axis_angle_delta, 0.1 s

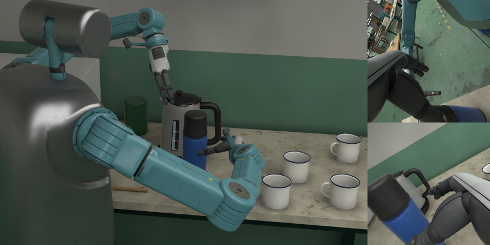R 547 -36 177, -24 91 -34, 97 26 0, 96, tips 15 -12 123, 21 104 125, 4 106 125. L 446 76 333, 19 -9 -98, 45 89 0, 96, tips 15 12 123, 21 -106 124, 4 -106 125. Camera -552 -1293 952, 57 73 -39, 79 -61 2

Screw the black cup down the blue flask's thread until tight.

right position: 0.0 -2.0 1.0; rotation: 0.47 0.37 0.80 0.2; thumb: 0.0 0.0 0.0; index: 0.0 0.2 -0.2; middle: 0.0 0.0 0.0
left position: -1.0 0.4 0.3; rotation: -0.04 0.11 0.99 1.9; gripper: 9.6; thumb: 0.1 0.0 0.0; index: 0.0 0.0 0.0; middle: 0.0 0.0 0.0
